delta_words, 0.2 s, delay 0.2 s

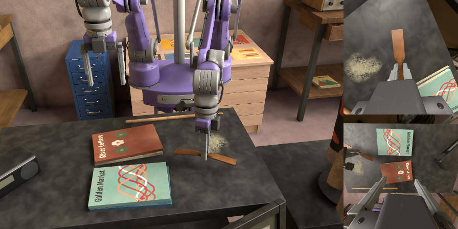R -195 398 810, 0 100 0, -100 0 -4, 80. L 87 635 761, 1 99 -10, -37 -9 -93, 12. Camera 686, -1 54 84, 100 3 0

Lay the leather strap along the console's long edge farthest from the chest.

R right 0 L right 45 down 5 near 88 tipnear 4 ccw 23 tipleft 3 close 11
